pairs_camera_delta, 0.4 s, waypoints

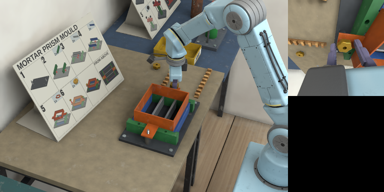R 113 -55 1692, -2 78 63, -3 63 -78, 42. Camera 1893, 2 -78 -63

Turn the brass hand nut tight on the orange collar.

position x=-15 y=+4 z=-4 rotation rx=+0.6 ry=-40.1 rz=-32.4
